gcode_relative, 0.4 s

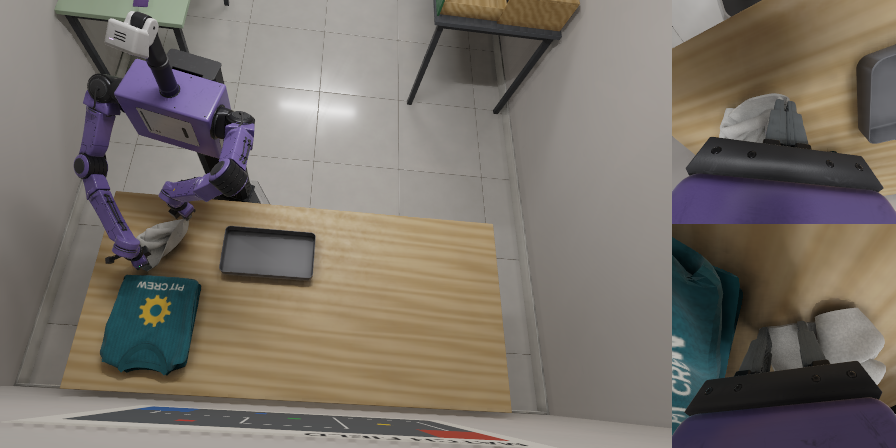R 543 -31 816, 0 0 -100, -67 -74 0, 38. L 335 83 917, 0 0 -100, 32 95 0, 4. Base. Camera 827 690 2479, -38 -1 -92, -27 96 10

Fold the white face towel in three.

T1 G91 G1 X-0.2 Y-0.8 Z0.0 A0.0 B0.4 C0.1 S33.2
T2 G91 G1 X0.0 Y0.0 Z0.0 A0.0 B0.0 C0.0 S0.0
